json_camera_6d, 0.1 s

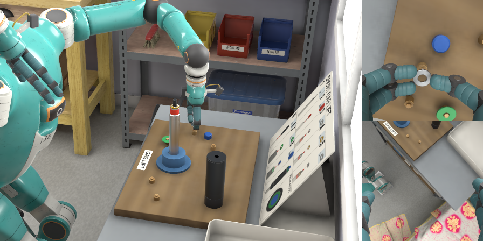R -302 -75 1260, 38 69 61, 62 30 -72, 126, tips 0 -75 146, 12 74 147, -12 74 147. L 42 14 1862, -1 86 52, 8 51 -85, 15, tips 0 17 130, 12 -15 131, -12 -15 131. Base. Camera 1040, 2 -85 -52
{"right": {"position": [-0.302, -0.075, 1.260], "rotation": [0.684, -0.659, 0.313, 0.621, 0.301, -0.724], "gripper": 0.126, "thumb": [0.000, -0.075, 0.146], "index": [0.012, 0.074, 0.147], "middle": [-0.012, 0.074, 0.147]}, "left": {"position": [0.042, 0.014, 1.862], "rotation": [0.996, -0.032, 0.077, 0.083, 0.514, -0.854], "gripper": 0.015, "thumb": [0.000, 0.017, 0.130], "index": [0.012, -0.015, 0.131], "middle": [-0.012, -0.015, 0.131]}, "base": [0.000, 0.000, 0.000]}

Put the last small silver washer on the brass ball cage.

{"right": {"position": [-0.302, -0.075, 1.260], "rotation": [0.684, -0.659, 0.313, 0.621, 0.301, -0.724], "gripper": 0.126, "thumb": [0.000, -0.075, 0.146], "index": [0.012, 0.074, 0.147], "middle": [-0.012, 0.074, 0.147]}, "left": {"position": [0.043, -0.021, 1.839], "rotation": [0.998, -0.018, 0.054, 0.056, 0.514, -0.856], "gripper": 0.000, "thumb": [0.000, 0.013, 0.128], "index": [0.012, -0.012, 0.129], "middle": [-0.012, -0.011, 0.129]}, "base": [0.000, 0.000, 0.000]}
